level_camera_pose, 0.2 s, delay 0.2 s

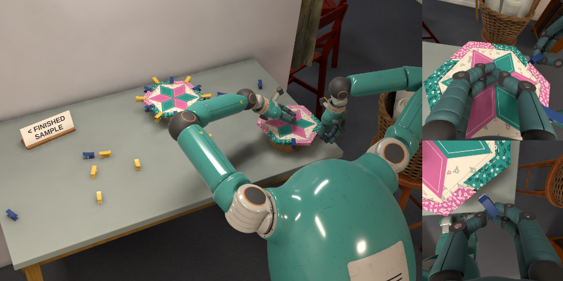R 473 1316 1495, 4 100 8, 88 -8 46, 0, tips 0 -7 145, 12 9 147, -12 4 145. L 348 1296 1580, 76 56 32, 46 -11 -88, 0, tips 0 7 145, 12 -2 146, -12 2 143. Base. Camera 2182, 3 67 74, 100 -5 0
R618829624504600508588492546000t500500500i500500500m500500500 L587824645576556532546489412000t500500500i500500500m500500500 B500500500

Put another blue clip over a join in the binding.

R618829625504600508588492546001t500505498i500491496m500499500 L587829644576558531545488412000t500498499i500501500m500495503
